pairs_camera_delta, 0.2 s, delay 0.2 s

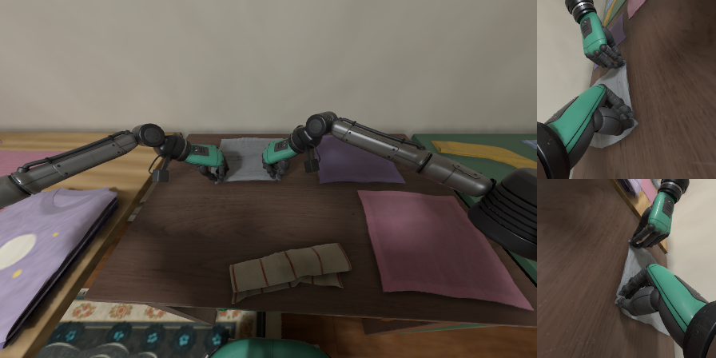R 23 -14 568, 4 54 84, -99 -9 10, 0, tips 16 36 125, 21 51 126, 4 50 127, -12 47 121, -28 49 109. L -159 -3 567, 3 54 84, -96 24 -12, 0, tips 14 -37 125, 21 -52 126, 4 -52 127, -13 -47 121, -28 -49 109. Base. Head 3 32. Camera 1195, -3 -69 -72

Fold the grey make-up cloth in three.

R: position x=+5 y=-4 z=-11 grip=-1 thumb thumb_x=+1 thumb_y=+15 thumb_z=-5 index index_x=-1 index_y=-9 index_z=-3 middle middle_x=+0 middle_y=-5 middle_z=-2 ring ring_x=+0 ring_y=+0 ring_z=+0 little little_x=+0 little_y=+1 little_z=+0 | L: position x=-6 y=-5 z=-9 thumb thumb_x=+2 thumb_y=-17 thumb_z=-6 index index_x=-1 index_y=+8 index_z=-3 middle middle_x=+1 middle_y=+7 middle_z=-3 ring ring_x=+0 ring_y=+0 ring_z=+0 little little_x=+0 little_y=-1 little_z=+0 | base forward=+0 left=+0 turn_left=+0.0
